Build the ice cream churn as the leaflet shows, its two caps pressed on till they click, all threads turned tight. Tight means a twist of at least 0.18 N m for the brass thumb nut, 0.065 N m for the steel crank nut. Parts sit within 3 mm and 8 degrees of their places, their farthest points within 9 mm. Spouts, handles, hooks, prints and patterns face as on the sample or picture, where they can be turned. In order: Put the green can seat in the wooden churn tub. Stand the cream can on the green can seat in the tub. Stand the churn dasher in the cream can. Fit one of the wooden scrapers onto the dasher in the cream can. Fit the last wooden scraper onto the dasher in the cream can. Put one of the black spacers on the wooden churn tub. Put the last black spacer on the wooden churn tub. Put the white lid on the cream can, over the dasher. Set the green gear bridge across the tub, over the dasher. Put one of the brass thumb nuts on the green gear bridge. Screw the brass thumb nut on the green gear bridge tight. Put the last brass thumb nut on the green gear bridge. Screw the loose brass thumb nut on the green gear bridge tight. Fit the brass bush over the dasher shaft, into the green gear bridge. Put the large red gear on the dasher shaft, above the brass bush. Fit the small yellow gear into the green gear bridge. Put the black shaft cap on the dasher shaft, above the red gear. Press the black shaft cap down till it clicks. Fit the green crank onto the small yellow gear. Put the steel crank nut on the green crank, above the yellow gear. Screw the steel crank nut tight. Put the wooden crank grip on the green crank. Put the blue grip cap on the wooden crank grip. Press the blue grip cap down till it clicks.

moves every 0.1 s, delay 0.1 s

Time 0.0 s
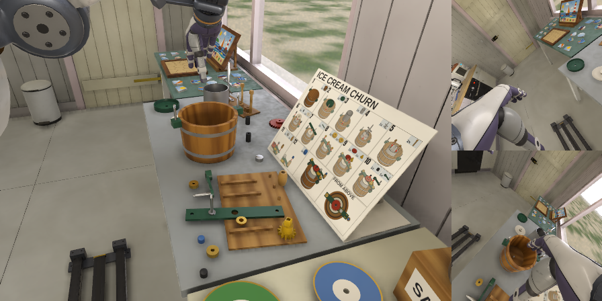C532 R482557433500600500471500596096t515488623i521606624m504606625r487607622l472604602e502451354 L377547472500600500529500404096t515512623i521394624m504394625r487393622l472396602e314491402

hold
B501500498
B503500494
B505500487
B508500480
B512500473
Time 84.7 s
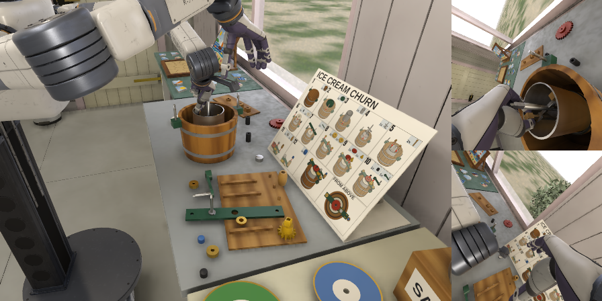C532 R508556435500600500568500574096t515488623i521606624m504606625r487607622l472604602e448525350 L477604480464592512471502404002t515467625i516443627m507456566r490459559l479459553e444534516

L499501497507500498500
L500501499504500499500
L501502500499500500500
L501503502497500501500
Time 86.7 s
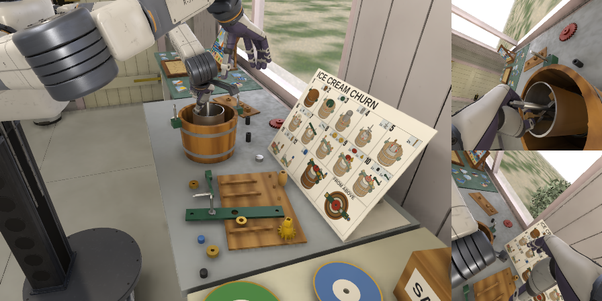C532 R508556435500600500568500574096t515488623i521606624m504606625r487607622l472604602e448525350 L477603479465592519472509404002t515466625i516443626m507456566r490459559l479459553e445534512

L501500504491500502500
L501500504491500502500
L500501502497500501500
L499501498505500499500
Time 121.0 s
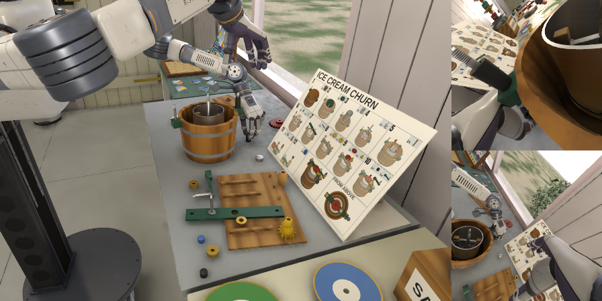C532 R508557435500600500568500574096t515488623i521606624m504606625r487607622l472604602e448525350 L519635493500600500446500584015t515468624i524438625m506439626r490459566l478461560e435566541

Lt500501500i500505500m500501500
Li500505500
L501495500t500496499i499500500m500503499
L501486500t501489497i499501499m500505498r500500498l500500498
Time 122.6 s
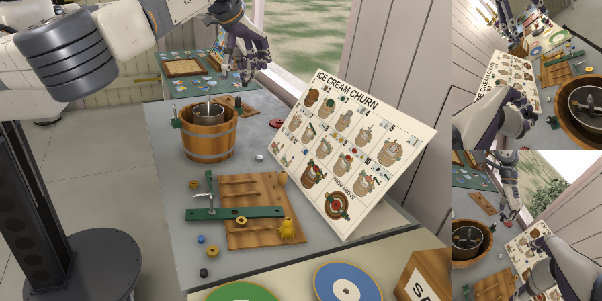C532 R508557435500600500568500574096t515488623i521606624m504606625r487607622l472604602e449526350 L509577488501600500446500584010t515466624i524440625m506441626r490458557l478459552e430534556

L435492470r500499499e480485523
L434498469e482487519
L433501469i499505498e485487514
L434503469e488486510
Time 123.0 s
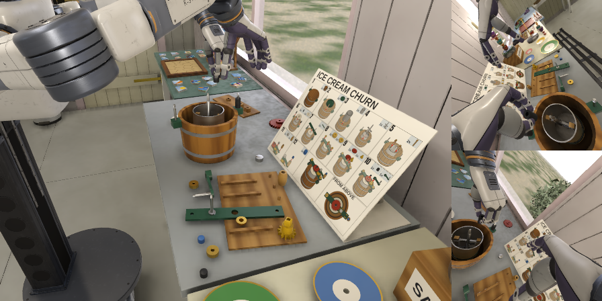C532 R508557435500600500568500574096t515488623i521606624m504606625r487607622l472604602e448526350 L488573479501600500446500584010t515466624i524440625m506442625r490458556l478458551e424529563

L439509472e493490505
L447517475e498495501
L462524483
L479527490
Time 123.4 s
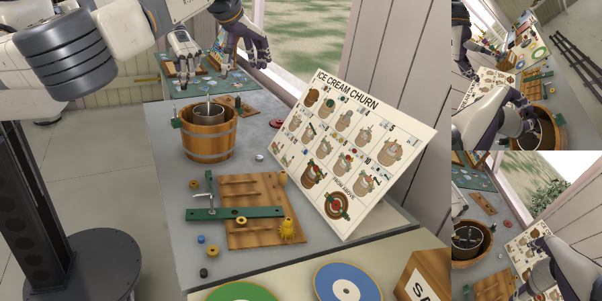C532 R508556435500600500568500574096t515488623i521606624m504606625r487607622l472604602e449525350 L465576468501600500446500584010t515466624i524441625m506442625r490458556l478458551e421525565

L492522496
L498513499
hold
hold
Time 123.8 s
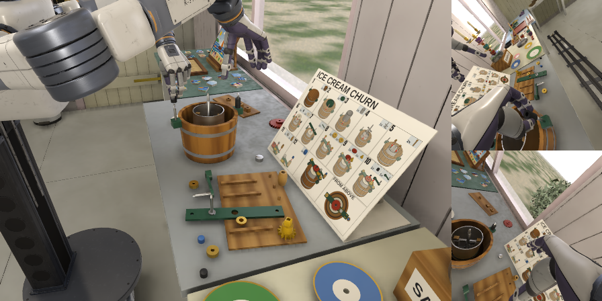C532 R508557435500600500568500574096t515488623i521606624m504606625r487607622l472604602e448525350 L459585466500600500446500584010t515466624i524441625m506442625r490458556l478458551e422528565

hold
L500500500499501500500
L500502500498501499500
L500504500
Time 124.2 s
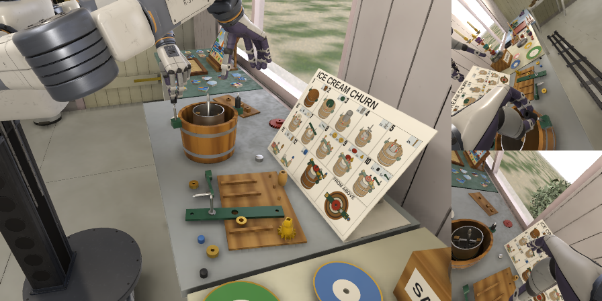C532 R508557435500600500568500574096t515488623i521606624m504606625r487607622l472604602e448525350 L459585466500600500447501584010t515466624i524441625m506442625r490458556l478458551e422529565

L500506500
L500507500
L500507500
L500505500
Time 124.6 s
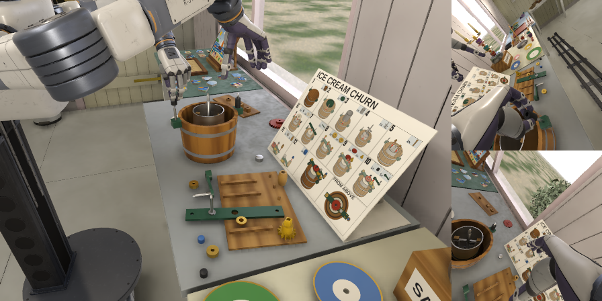C532 R508556435500600500568500574096t515488623i521606624m504606625r487607622l472604602e448525350 L459587466501600498447502585010t515466624i524441625m506442625r490458556l478458551e422530566

hold
hold
hold
L500503500
L500507500
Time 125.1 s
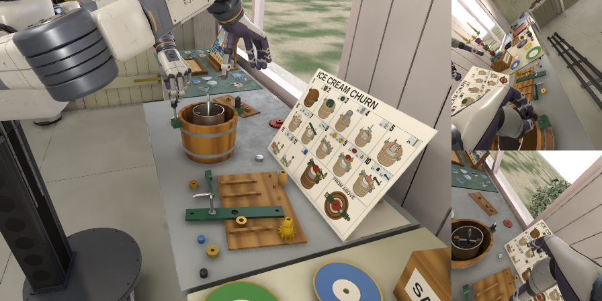C532 R508556435500600500568500574096t515488623i521606624m504606625r487607622l472604602e448525350 L459588466501600498447502585010t515466624i524441625m506442625r490458556l478458551e422531566

L500516500
L500524500
L500527500e503513499
L500524500e502510500
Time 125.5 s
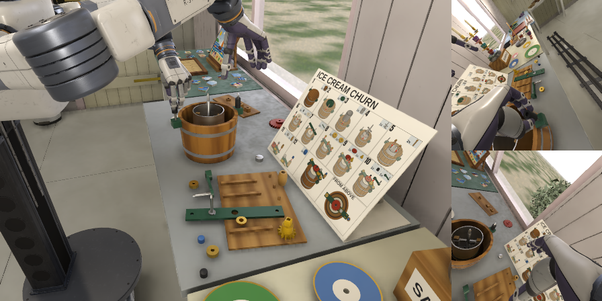C532 R508556435500600500568500574096t515488623i521606624m504606625r487607622l472604602e448525350 L459596466501600498447502585010t515466624i524441625m506442625r490458556l478458551e423535566

L500515500
hold
hold
hold
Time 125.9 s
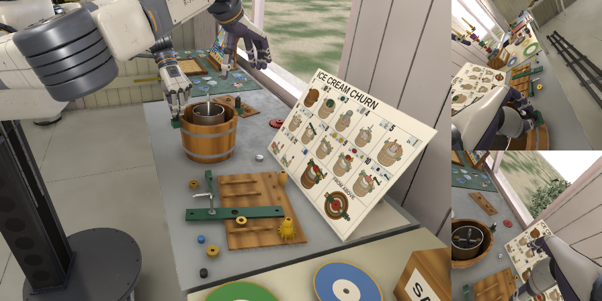C532 R508556435500600500568500574096t515488623i521606624m504606625r487607622l472604602e448525350 L459600466501600498447502585010t515466624i524441625m506442625r490458556l478458551e423536565

Lt500495499i499503499m500503499
Lt500501500i500501500m500501500
Lt500502500i500498500m500498500
Lt500504500i500495500m500496500
Lt500505500i500494500m500492500r500501502l500501501
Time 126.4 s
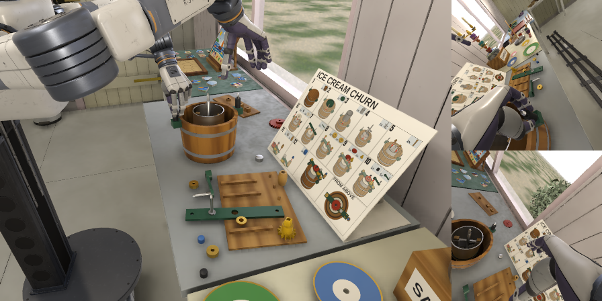C532 R508556435500600500568500574096t515488623i521606624m504606625r487607622l472604602e448525350 L459600466501600498447502585014t515469624i524439625m506440625r490458556l478458551e423536565

Lt500504500r500503503l501503503
Lt500502500m500496500r500502506l501502505
Lr500501504
L500493500r500500503l500500502
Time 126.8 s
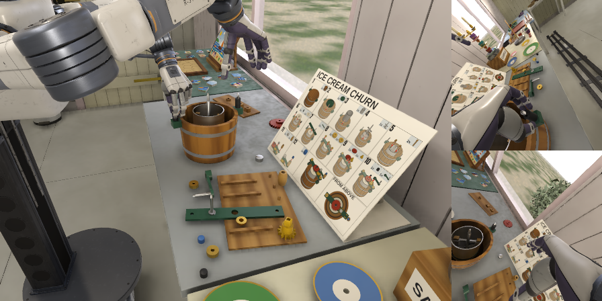C532 R508556435500600500568500574096t515488623i521606624m504606625r487607622l472604602e448525350 L459600466501600498447502585024t515473624i524434625m506433625r490460561l479461555e423536565

L500482500r500500502l500500502
L500469504t500507500i500492500m500493500r500500502
L499461511r500500502l500500502
L498467526r500500502
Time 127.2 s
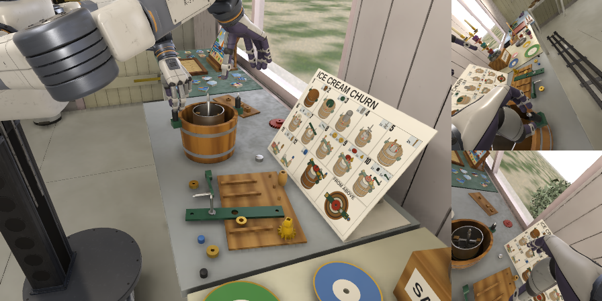C532 R508557435500600500568500574096t515488623i521606624m504606625r487607622l472604602e448525350 L459590467501600498447502585035t514478624i524428625m506428625r490460564l478461557e421532567

L496487545r500500502l500500502e463497533
L496510560e455510537
L496524566l501500501e450517537
L495530565501499501500
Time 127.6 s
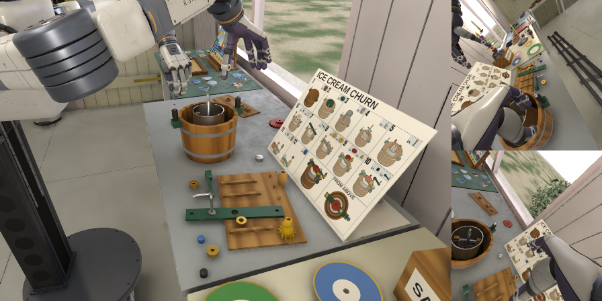C532 R508557435500600500568500574096t515488623i521606624m504606625r487607622l472604602e448526350 L458589484501600498447502585039t514480624i524426625m506426625r490460566l478461559e410531576

L495531564
L495531562
L496532562
L495535560
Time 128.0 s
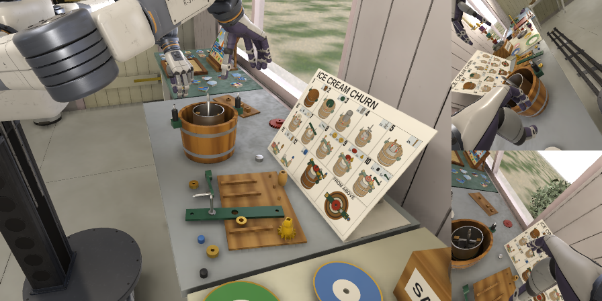C532 R508556435500600500568500574096t515488623i521606624m504606625r487607622l472604602e448526350 L456600508501600499446501584039t514480624i524426625m506426625r490460566l479461559e391539588

L496539557e468510509
L496543548
L498545536501500500500
L498543523
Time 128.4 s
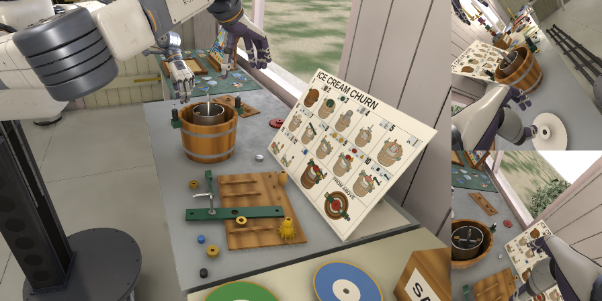C532 R508556435500600500568500574096t515488623i521606624m504606625r487607622l472604602e448525350 L455617529500600499446501584039t514480624i524426625m506426625r490460566l479461559e377545592

L500536511
L500524504
L500512500
L500503500501500500500
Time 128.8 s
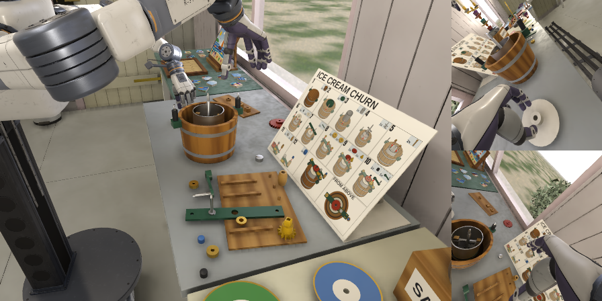C532 R508557435500600500568500574096t515488623i521606624m504606625r487607622l472604602e448525350 L455628532500600499446501584039t514480624i524426625m506426625r490460566l479461559e378549591

hold
hold
L500504500
L501508499
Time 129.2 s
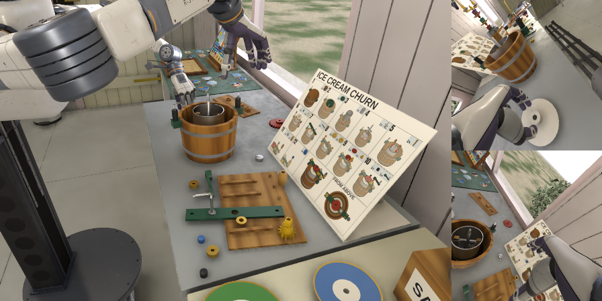C532 R508556435500600500568500574096t515488623i521606624m504606625r487607622l472604602e448525350 L455628532500600500446500584039t514480624i524426625m506426625r490460566l479461559e378549591

L501514499
L501517500t501495500i500504500m500505500
L500517500
L499514500500501500500t500495500i500504500m500505500
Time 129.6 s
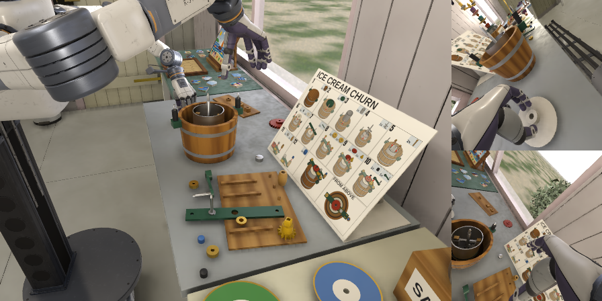C532 R508557435500600500568500574096t515488623i521606624m504606625r487607622l472604602e449525350 L455634532500600500446500584032t515476624i524429625m506430625r490460566l479461559e380551591

L500508500t500496500i500504500m500505500
Lt500496500i500504500m500505500
Lt500496500i500504500m500505500
Lt500495500i500505500m501500500
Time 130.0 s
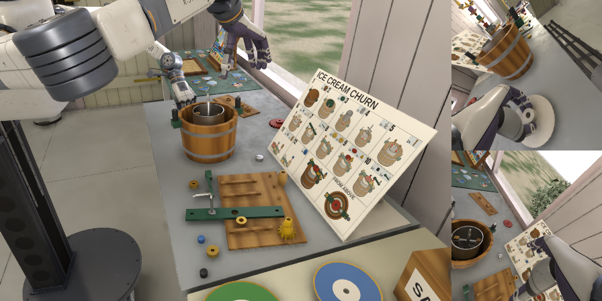C532 R508556435500600500568500574096t515488623i521606624m504606625r487607622l472604602e448525350 L455636532500600500447500585024t515473625i524433625m506435626r490460566l479461559e381552590

Lt500497499i499501500m500502499
L499497501t500492498i499502499m500504498r500499498l500500498
L499489500t501488496i499504498m500506497r500500497
L501476498t501489497m500506498l501500497
L503464496t501489497i499506499m500506498r500500497e496487502
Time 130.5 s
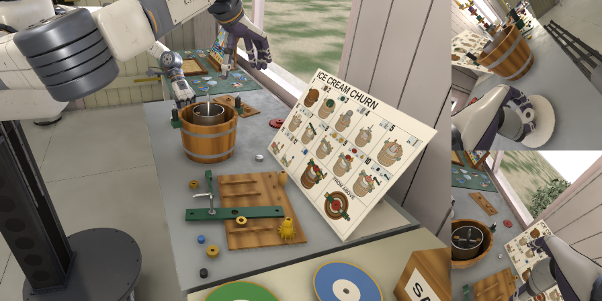C532 R508557435500600500568500574096t515488623i521606624m504606625r487607622l472604602e449526350 L455632532500600500447500585022t515472624i524433625m506435625r490460563l479461557e380550591

L506454491r500500497l501500498e498483502
L509447484r500500497l500500498e504483500
L513444476e512483498
L517444469r499500497l500500498e520483495
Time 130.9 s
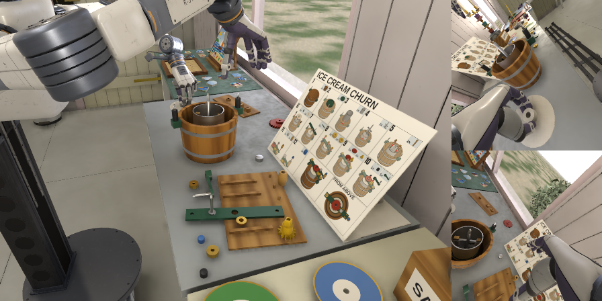C532 R508556435500600500568500574096t515488623i521606624m504606625r487607622l472604602e449525350 L458613527500600500447500584022t515472624i524434625m506435625r491460560l479461555e381544591

L520447464e530483491
L522449459r500499498l500499498e535481488
L524453457e539478484
L525454454
